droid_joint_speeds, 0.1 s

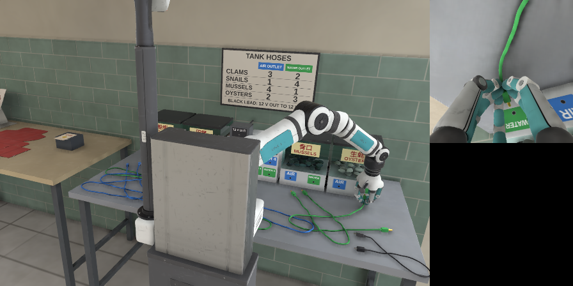R joints 42 58 63 11 50 -66, 625 -459 37, 22 0 -98, 93 30 21, 13, tips 0 -12 146, 12 -1 145, 12 12 146, -12 7 145, -3 -2 141. Torso joints 619. Base. Camera -824 -307 751, 88 34 -34, 37 -93 2

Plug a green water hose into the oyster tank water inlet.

[0.01, 0.00, 0.01, 0.06, -0.02, -0.05, 1.00, 0.000, 0.000, 0.000, 0.000, 0.000, 0.000, 0.000, 0.000, 0.000, 0.000, 0.000, 0.000, 0.000, 0.000, 0.000, -0.001, 0.000, 0.000, 0.00]
